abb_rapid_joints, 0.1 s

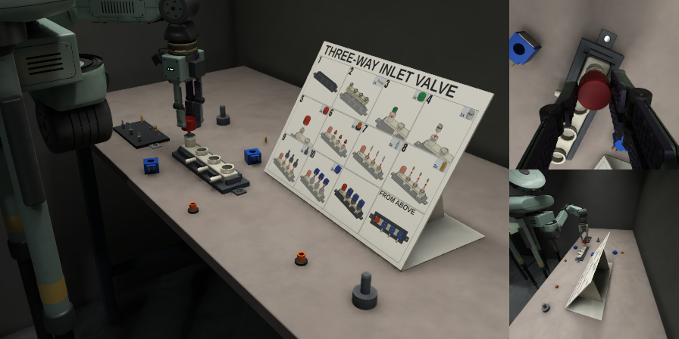R joints -93 111 65 137 58 91 -160, 501 86 954, 0 0 -100, 93 38 0, 32. Torso joints 619. Base. Camera -29 -991 1391, 49 75 -44, 83 -56 -2
MoveAbsJ [-93.5,110.8,65.4,136.7,58.2,90.6,-160.2], vmax, fine, tool0;
g_MoveTo 32.0;
Set_torso [618.5];
Set_base [0.0,0.0,0.0];

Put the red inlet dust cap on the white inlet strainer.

MoveAbsJ [-93.5,110.5,66.6,137.4,59.2,89.8,-160.4], vmax, fine, tool0;
g_MoveTo 27.0;
